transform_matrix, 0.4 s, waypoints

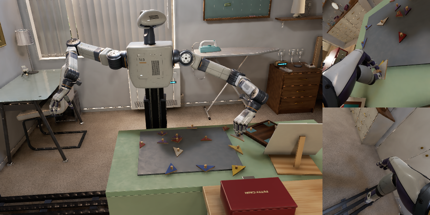R 320 -519 1021, 0 0 -100, 77 -64 0, 96, tips 15 -12 123, 21 106 124, 4 106 125, -13 107 122, -28 104 102. L 472 499 934, 1 1 -100, -52 85 1, 1, tips 15 -35 124, 16 -58 125, 7 -44 71, -10 -40 63, -22 -39 57. Base. Camera 1745 164 1684, -91 -6 -42, -4 100 -4
right matrix: 0.639 0.769 0.003 0.320 0.769 -0.639 0.002 -0.519 0.003 0.001 -1.000 1.021; gripper: 0.096; thumb: 0.015 -0.012 0.123; index: 0.021 0.106 0.124; middle: 0.004 0.106 0.125; ring: -0.013 0.107 0.122; little: -0.028 0.104 0.102
left matrix: -0.853 -0.522 0.007 0.472 -0.522 0.853 0.011 0.499 -0.012 0.006 -1.000 0.934; gripper: 0.001; thumb: 0.015 -0.035 0.124; index: 0.016 -0.058 0.125; middle: 0.007 -0.044 0.071; ring: -0.010 -0.040 0.063; little: -0.022 -0.039 0.057
base: 0.000 0.000 0.000

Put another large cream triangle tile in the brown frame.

right matrix: 0.639 0.769 0.002 0.320 0.769 -0.639 0.001 -0.520 0.002 0.001 -1.000 1.021
left matrix: -0.922 -0.387 0.001 0.424 -0.387 0.922 0.017 0.593 -0.008 0.016 -1.000 0.933; thumb: 0.016 -0.038 0.124; index: 0.016 -0.055 0.125; ring: -0.010 -0.041 0.063; little: -0.021 -0.040 0.056
